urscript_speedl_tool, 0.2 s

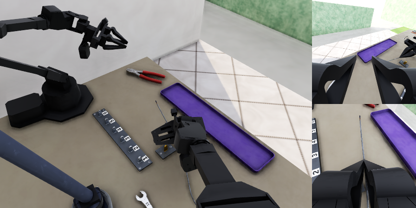R 50 618 531, -15 75 65, 95 -7 30, 0. L -115 470 801, 90 42 -8, -5 -8 -100, 30. Camera 671, 0 69 72, 100 0 0

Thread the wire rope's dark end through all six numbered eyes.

speedl(in_tool([-0.135, -0.038, -0.130, 0.14, 0.03, -0.23]), a=5) # right
rq_move(255) # right
speedl(in_tool([-0.047, 0.142, 0.086, -0.37, -0.54, 0.13]), a=5) # left
rq_move(139) # left
